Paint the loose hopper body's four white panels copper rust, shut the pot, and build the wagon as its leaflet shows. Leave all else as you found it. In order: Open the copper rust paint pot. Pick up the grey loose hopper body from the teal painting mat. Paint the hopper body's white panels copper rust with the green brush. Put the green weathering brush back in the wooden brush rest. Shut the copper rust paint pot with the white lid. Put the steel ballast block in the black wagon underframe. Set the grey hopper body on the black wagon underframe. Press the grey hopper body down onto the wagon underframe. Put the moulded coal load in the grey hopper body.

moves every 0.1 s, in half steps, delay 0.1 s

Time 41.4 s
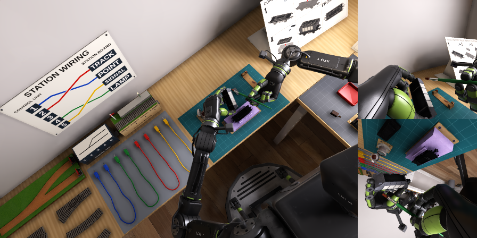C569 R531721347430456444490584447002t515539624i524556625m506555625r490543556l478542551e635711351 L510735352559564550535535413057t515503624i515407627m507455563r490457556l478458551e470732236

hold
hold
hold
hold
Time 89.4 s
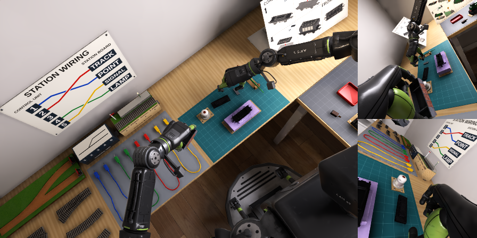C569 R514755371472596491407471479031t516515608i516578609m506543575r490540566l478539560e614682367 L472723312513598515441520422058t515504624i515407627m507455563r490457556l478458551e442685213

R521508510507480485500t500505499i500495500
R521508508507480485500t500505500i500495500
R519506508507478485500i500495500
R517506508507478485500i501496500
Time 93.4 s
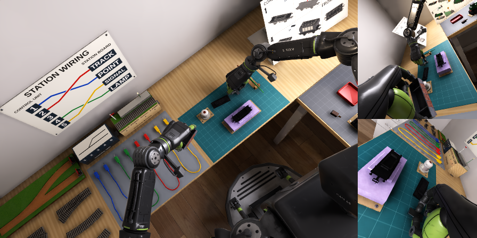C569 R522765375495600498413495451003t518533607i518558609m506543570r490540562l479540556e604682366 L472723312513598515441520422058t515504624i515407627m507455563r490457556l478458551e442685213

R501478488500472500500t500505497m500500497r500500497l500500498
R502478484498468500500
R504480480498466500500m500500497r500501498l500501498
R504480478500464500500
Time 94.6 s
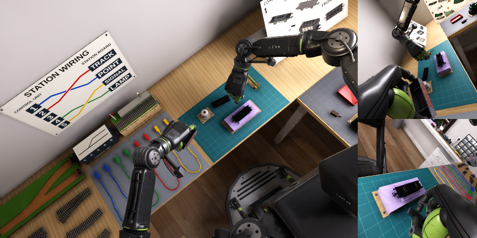C569 R523754362499600495467495406004t518533607i519557608m506545562r490543556l478542551e592679364 L472723312513598515441520422058t515504624i515407627m507455563r490457556l478458551e442685213

R505488472498464500500
R505490472500464500500
R505490472500464500500
R505492472500464500500
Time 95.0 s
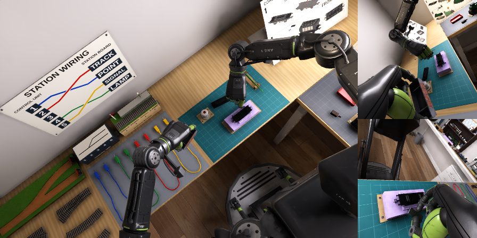C569 R523752357500600494494494400004t518533607i519557608m506545562r490543556l478542551e586678363 L472723312513598515441520422058t515504624i515407627m507455563r490457556l478458551e442685213

R506494474500466500500
R504494474500464498500
R504496476500464498500
R504498476500464500500
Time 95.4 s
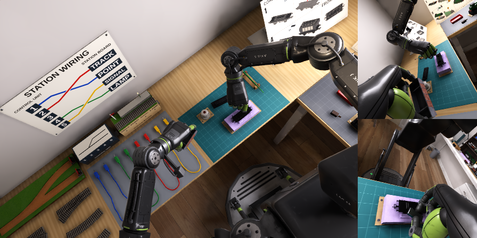C569 R524751351502600494521494402004t518533607i519557608m506545562r490543556l478542551e581677361 L472723312513598515441520422058t515504624i515407627m507455563r490457556l478458551e442685213

R504498478500464500500
R504500480500466500500
R504502480500466500500
R504504480500464500500
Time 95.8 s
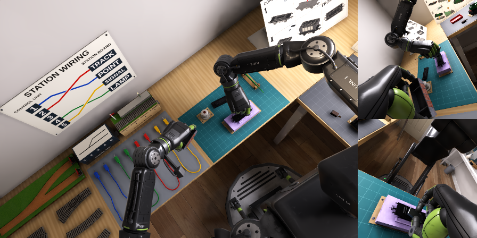C569 R525751347503600495546494411004t518533607i519557608m506545562r490543556l478542551e575677358 L472723312513598515441520422058t515504624i515407627m507455563r490457556l478458551e442685213

R503502486500472500500
hold
R504498498500498500500
hold
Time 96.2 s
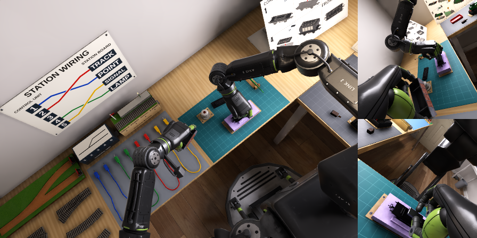C569 R525752344504600496562494422004t518533607i519557608m506545562r490543556l478542551e572677356 L472723312513598515441520422058t515504624i515407627m507455563r490457556l478458551e442685213

R502498500500500500500
hold
R502498498
R504502498500498502500
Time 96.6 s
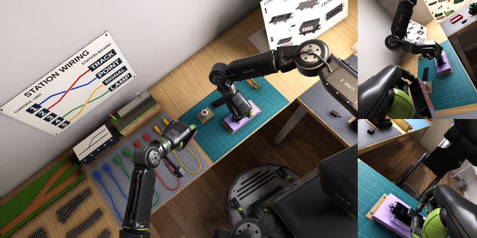C569 R525752344504600496562494422004t518533607i519557608m506545562r490543556l478542551e571677356 L472723312513598515441520422058t515504624i515407627m507455563r490457556l478458551e442685213

R504510496498496504500
R505514494498494504500
R502512496
R502510498
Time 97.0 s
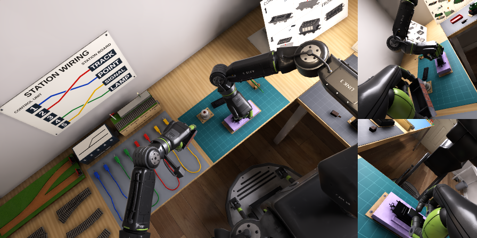C569 R525754344503600495564494424004t518533607i519557608m506545562r490543556l478542551e572678356 L472723312513598515441520422058t515504624i515407627m507455563r490457556l478458551e442685213

R502508500
R502506500
hold
hold
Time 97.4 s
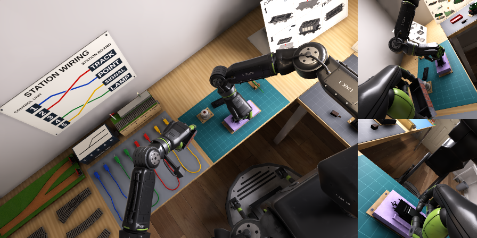C569 R525757344503600495565494424004t518533607i519557608m506545562r490543556l478542551e571680356 L472723312513598515441520422058t515504624i515407627m507455563r490457556l478458551e442685213

Rt499503498i500496497
Rt500501499i500498499
Rt500499500i500501500
Rt500496500i500503500
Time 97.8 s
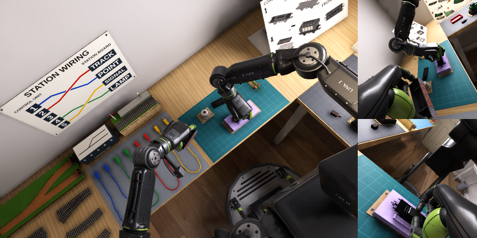C569 R525757344503600495565494424004t518533607i518558608m506545562r490543556l478542551e571680356 L472723312513598515441520422058t515504624i515407627m507455563r490457556l478458551e442685213

hold
Rt500499500i500504500m500499504r500498502l500499501
Rt499500500i500504500m500499506r500498506l501498505
Rm500500506r500500505l500499504
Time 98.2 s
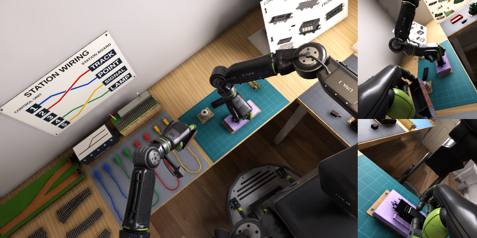C569 R525757344503600495565494424008t518530607i518561608m506545563r490542556l478542551e571680356 L472723312513598515441520422058t515504624i515407627m507455563r490457556l478458551e442685213

Rm500500506r500500503l501498504
R502490498m500499505r500500502l501498503
R502478498m500499504r500500502l501499503
R504464500r500500502e503476506
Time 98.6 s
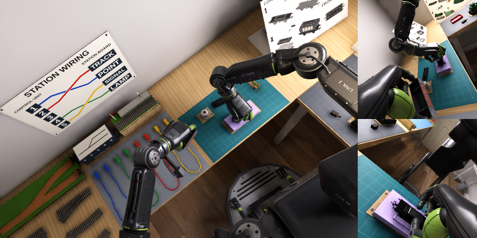C569 R525756343503600495565494424009t517530607i518564608m506544571r490541562l479539556e571680356 L472723312513598515441520422058t515504624i515407627m507455563r490457556l478458551e442685213

R504458500m500500502r500500502l500500502e505472507
R504470498m500500501r500500502e502478502
Rr500500502l500500501e498490498
hold
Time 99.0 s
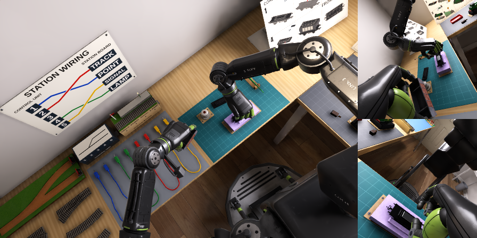C569 R525749343502600495565494424009t517530607i518564608m506543574r490541564l479538559e572674357 L472722312513598515441520422058t515504624i515407627m507455563r490457556l478458551e442685213

R502502500r500499501
hold
R504496500500498502500 L510498503500502502500
R513492509500484502500 L538510520499506508500
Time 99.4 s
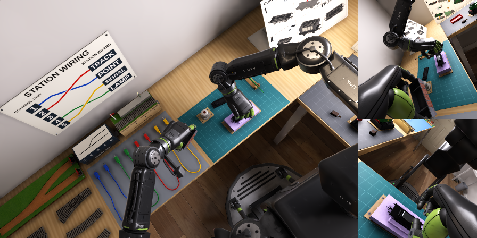C569 R525749344503600495565494424009t517530607i518564608m506543574r490540566l478539559e572674357 L472723312513598515441520422058t515504624i515407627m507455563r490457556l478458551e442684213

R522490518500470500500i499500500 L571526539499510512500
R528488525502464500500 L588532549499512514500
R532486527502462500500t500499500i499501500 L590532551499512514500
R533484529500462500500 L590532549501510512500
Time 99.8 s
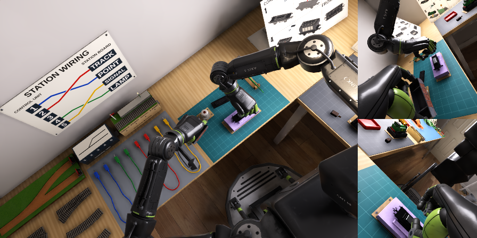C569 R529748347503600495578495437009t517530607i518564608m506543574r490540566l478539559e573672357 L483728319507599513435514426058t515504625i515407627m507455563r490457556l478458551e442691225

R535482531500462500500 L588532547501510510500
R539482534502462500500 L588532547501510510500
R539482534502462500500t500499500i500501499 L588534549501510512500e531530593
R539482536500462498500 L586532548501508512500
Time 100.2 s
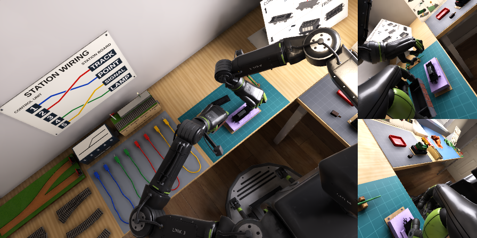C569 R536745354503600497593496462010t517529607i517565608m506543574r490540566l478539559e576668359 L502736330499599512428508431058t515504625i515407627m507455563r490457556l478458551e446699245

R541482536500462498500t500499500 L586532548499510512500
R541482536502462500500 L586532546499512514500
R541482536502462500500t500499500i500501500 L580530544501512514500
R541482534500462500500 L552518527501508508500
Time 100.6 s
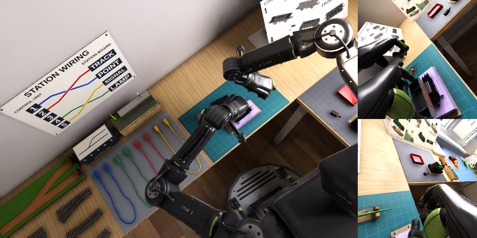C569 R544741362504600498599495490012t517528606i517566607m506543574r490540566l478539559e583662362 L520743341491599511423500437058t515504625i515407627m507455563r490457556l478458551e456705265

R539482534500462500500t500499500 L519506508
R535482531502462500500
R533482529502462498500t500499500i500501500
R531484529502462498500e534472503
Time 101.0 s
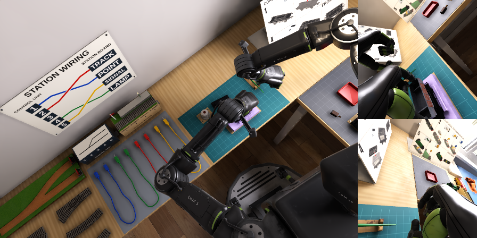C569 R553738370504600500598496519013t517527606i517567608m506543574r490540566l478539559e591657364 L526746344488598512421497439058t515504625i515407626m507455563r490457556l478458551e461706271

R531486529502462500500t500499500
R528486525502464500500
R524488520500466500500
R515492511500478500500
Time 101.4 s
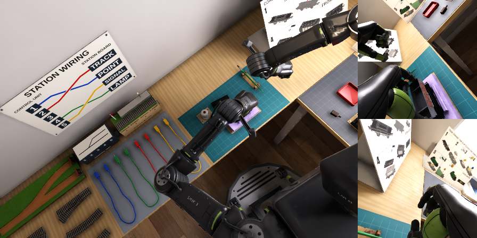C569 R559735377504600502589496546015t517526606i517568608m506543574r490540566l478539559e600652365 L526746344488599512421498439058t515504625i515407626m507455563r490457556l478458551e461706271

hold
hold
hold
hold
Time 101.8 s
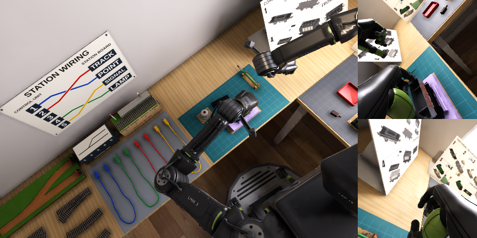C569 R561734379504600502584496555015t517526606i517568608m506543574r490540566l478539559e603650365 L526746344488599512421498439058t515504625i515407626m507455563r490457556l478458551e461706271

hold
L498498496
hold
hold
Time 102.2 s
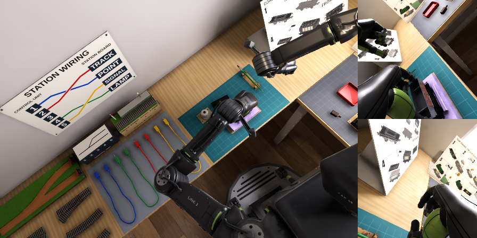C569 R561734378504600502584496554015t517526606i517568608m506543574r490540566l478539559e603650365 L526746344488598512421498439058t515504625i515407626m507455563r490457556l478458551e461706271

hold
L498508500
L498516500500498500500
L500516498
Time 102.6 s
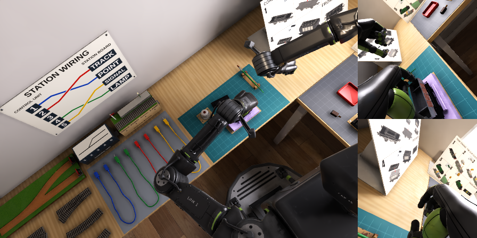C569 R561734378504600502584496554015t517526606i517568608m506543574r490540566l478539559e603650365 L526747344488598512421498439058t515504625i515407626m507455563r490457556l478458551e461706271

L500510498
L500508498502500500500
L500510498
hold
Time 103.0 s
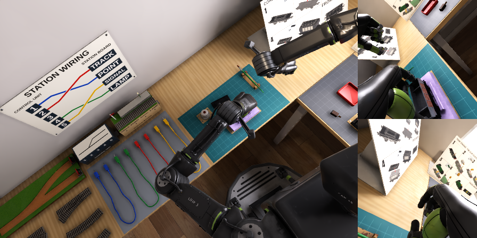C569 R561734378504600502584496554015t517526606i517568608m506543574r490540566l478539559e603650365 L525750344488598512421498439058t515504625i515407626m507455563r490457556l478458551e461708270

hold
hold
Lt501491501i500508501
Lt500496501i500503501
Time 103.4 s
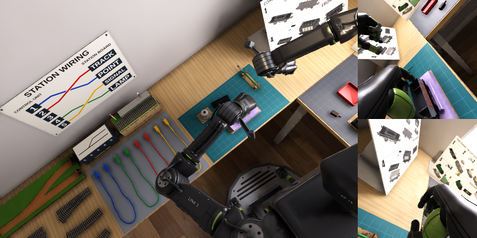C569 R561734378504600502584496554015t517526606i517568608m506543574r490540566l478539559e603650365 L526751344488598513421498439058t515504625i515407626m507455563r490457556l478458551e462708269

Lt500501500i500499500
Lt500503500i500498500
Lt500503500i500497500
Lt500502500
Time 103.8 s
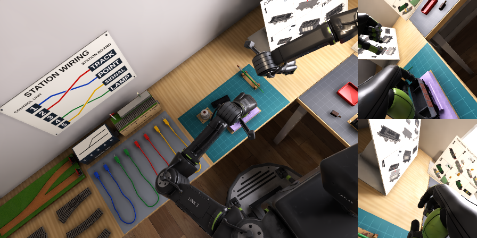C569 R561734378504600502584496554015t517526606i517568608m506543574r490540566l478539559e603650365 L526751344488598513421498439061t515506624i515404626m507455563r490457556l478458551e462708269

Lt500503499i500497499m500500501r500500501l500500501
Lt500503499i500495498m500501505r500500503l501501504
L500496498t500503499i500493498m500502507r500501503l500501503
Lm500501507r500502506l501502505
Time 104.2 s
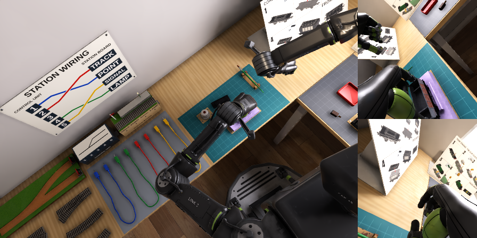C569 R561734378504600502584496554015t517526606i517568608m506543574r490540566l478539559e603650365 L526751344488598513421498439065t515509624i515403626m507456565r490457557l478459552e462708269

Li500494498m500500506r500501504l500500503
Lr500500504l500500503
Lr500500502l500500502
Lm500500501r500500502
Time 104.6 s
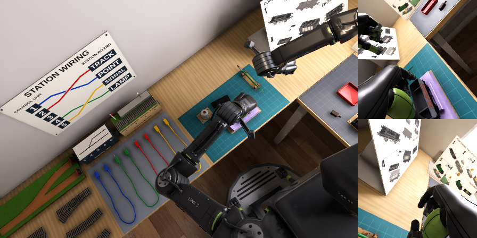C569 R561734378504600502584496554015t517526606i517568608m506543574r490540566l478539559e603650365 L526751344488598513421498439069t515511623i515398625m507457573r490459563l478460557e461708269

Lr500500502l501500501
Ll501500501
Lr500501501
Lr500501501l500501501
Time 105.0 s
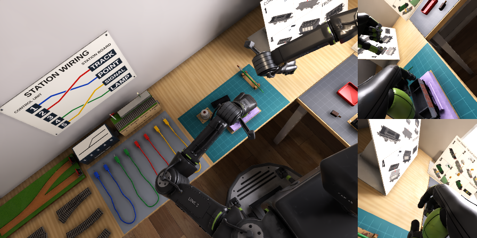C569 R561734378504600502584496554015t517526606i517568608m506543574r490540566l478539559e603650365 L526751344488598513421498439069t515511623i515398625m507457574r490459565l479460558e461708269

hold
hold
hold
hold
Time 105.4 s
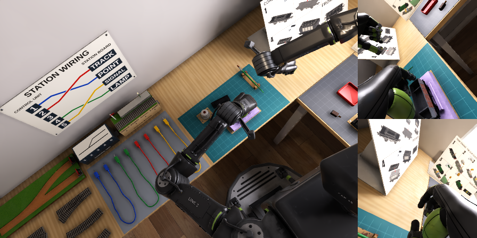C569 R561734378504600502584496554015t517526606i517568608m506543574r490540566l478539559e603650365 L526751344488598513421498439069t515511623i515398625m507457574r490460566l478461559e461708269

hold
L500486498
L500468496
L500450498
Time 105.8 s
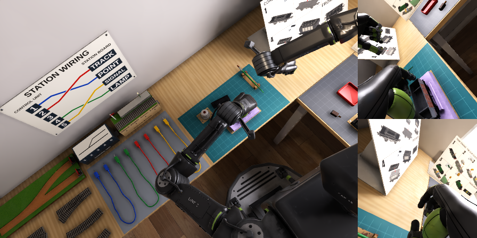C569 R561734378504600502584496554015t517526606i517568608m506543574r490540566l478539559e603650365 L526750344488598513421498439069t515511623i515398625m507457574r490460566l478461559e461708270

L500440500
L500456498
L500482498
hold
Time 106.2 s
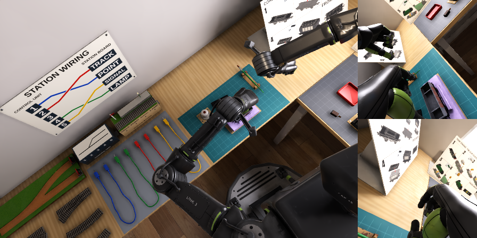C569 R561734378504600502584496554015t517526606i517568608m506543574r490540566l478539559e603650365 L525740344488598513421498439069t515511623i515398625m507457574r490460566l478461559e460704272

hold
hold
Lt501500500i500497499
Lt519492502i502491497m499500508r500500502
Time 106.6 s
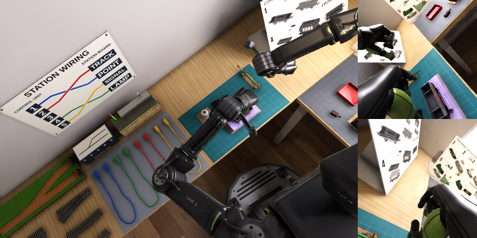C569 R561734378504600502584496554015t517526606i517568608m506543574r490540566l478539559e603650365 L525740344488598513421498439069t515511623i515398625m507457574r490460566l478461559e460704272

Lt548461496i505475488m498487534r499499521l501502506
Lt558431479i509468480m497442550r496468550l496489533
Lt535412459i509471478m498399523r493416542l486452543
Lt493421455i507484486m500406490r493400506l478423521
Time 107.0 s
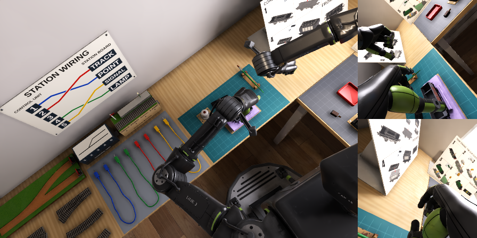C569 R561734378504600502584496554015t517526606i517568608m506543574r490540566l478539559e603650365 L525740344488598513421498439053t564476619i520375614m504441612r489457593l480462572e460704272

Lr497435485l485434496
Lt482480488i501499498m501486489l492465483
Lt496500501i496511510m500507506r501500500l501489491
Lt497514510i491540523m499549523r501523512l502505504
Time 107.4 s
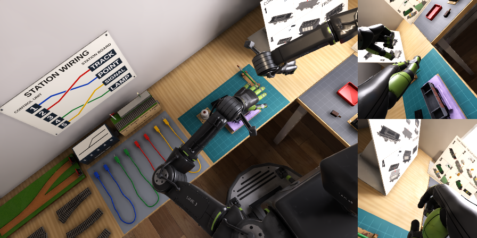C569 R561734378504600502584496554015t517526606i517568608m506543574r490540566l478539559e603650365 L525740344488598513421498439029t559399576i526361603m504348603r483362604l459384592e460704272

Lt489529513i491569522m500592503r504573509l508540515
Lt477540507i496570511m502591463r506591472l515573495
Lt468542495i500551499m503554453r505566449l515567465
Lt477529493i501524496r503524460l504537459
